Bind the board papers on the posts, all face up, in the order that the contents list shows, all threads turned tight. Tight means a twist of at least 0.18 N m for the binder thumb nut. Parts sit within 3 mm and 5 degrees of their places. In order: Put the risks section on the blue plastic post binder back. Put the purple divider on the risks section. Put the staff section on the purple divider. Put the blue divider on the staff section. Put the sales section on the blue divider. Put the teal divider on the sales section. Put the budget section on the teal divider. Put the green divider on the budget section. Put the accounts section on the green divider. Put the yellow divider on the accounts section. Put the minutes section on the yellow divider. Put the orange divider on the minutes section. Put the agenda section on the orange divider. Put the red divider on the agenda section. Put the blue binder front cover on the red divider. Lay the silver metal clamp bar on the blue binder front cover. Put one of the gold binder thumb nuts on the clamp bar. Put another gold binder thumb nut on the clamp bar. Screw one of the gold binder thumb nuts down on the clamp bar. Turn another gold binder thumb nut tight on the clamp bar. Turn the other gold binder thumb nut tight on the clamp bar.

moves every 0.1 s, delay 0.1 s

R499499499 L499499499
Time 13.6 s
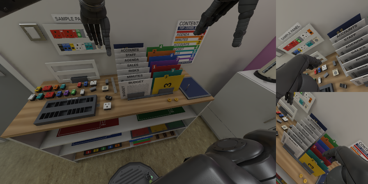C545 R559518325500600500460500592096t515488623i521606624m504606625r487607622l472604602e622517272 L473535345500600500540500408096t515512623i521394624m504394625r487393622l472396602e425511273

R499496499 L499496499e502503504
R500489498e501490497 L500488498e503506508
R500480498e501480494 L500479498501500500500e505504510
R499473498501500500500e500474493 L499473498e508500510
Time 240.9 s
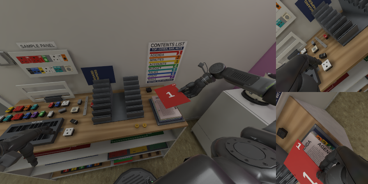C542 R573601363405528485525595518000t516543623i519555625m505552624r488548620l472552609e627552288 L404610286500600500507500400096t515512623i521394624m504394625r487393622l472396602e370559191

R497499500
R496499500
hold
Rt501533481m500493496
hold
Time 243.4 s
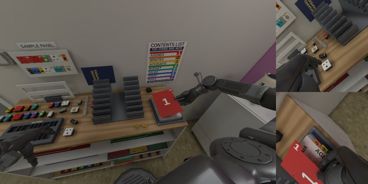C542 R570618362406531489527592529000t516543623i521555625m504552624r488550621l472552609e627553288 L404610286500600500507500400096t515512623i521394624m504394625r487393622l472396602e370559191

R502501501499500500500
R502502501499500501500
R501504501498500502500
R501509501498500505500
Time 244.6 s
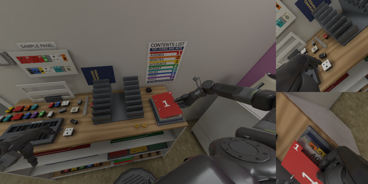C542 R571625362403522487519596523000t516543623i521555625m504552624r488550621l472552609e625557292 L404610285500600500507500400096t515512623i521394624m504394625r487393622l472396602e370559191

R498498500501500498500
R498497500501500496500t500525487i499483492m501495498
R497496500500500496500t500509497i500494498m500498499r500499500
R497497500500499496500t499500500i498501500m500501500r500501500l500501500
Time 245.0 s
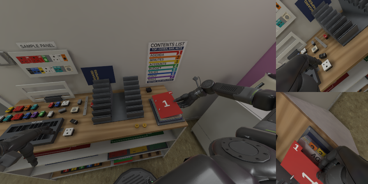C542 R571625362404525487522595524000t516543623i523554625m504552624r488550621l472552609e625556291 L404610285500600500507500400096t515512623i521394624m504394625r487393622l472396602e370559191

Rt499500500i497502500l500502500
Rt499499499i499502500m500502500r500502500l500503500
R498499500t500498500i500502500m500502500r500502500l500503500
Rt499495500i499505500m500505500r500506500l500506500
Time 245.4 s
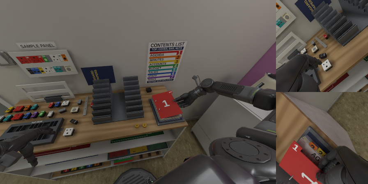C542 R571624362405528487525594524000t516540624i522557625m504554625r487552622l472554609e625556291 L404610286500600500507500400096t515512623i521394624m504394625r487393622l472396602e370559191

Rt499494500m500505500r500509500l500507500
Rt499495500i500503500l500507500
Rm500502501
Rt500498501
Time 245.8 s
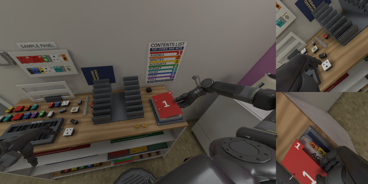C542 R571624362405528486525594524011t515535624i521562625m504559625r487560622l473562609e625556291 L404610286500600500507500400096t515512623i521394624m504394625r487393622l472396602e370559191

hold
R500499500
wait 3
R502500501
R504501501
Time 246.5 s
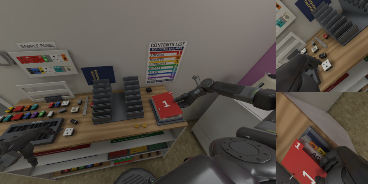C542 R571624362405528486525594524014t515533625i521562625m504560625r487561622l473564609e625556291 L404610286500600500507500400096t515512623i521394624m504394625r487393622l472396602e370559191

R508503502
R511505502
R514504503
R514500503
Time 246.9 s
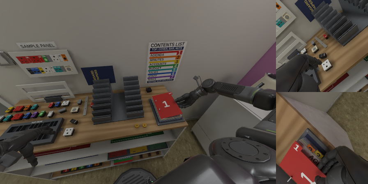C542 R574626363405528486525594524014t515533625i521562625m504560625r487561622l473564609e625556292 L404610286500600500507500400096t515512623i521394624m504394625r487393622l472396602e370559191

R513492502
R510484502i500499500
R503476503501499499500
R494471504503498498500
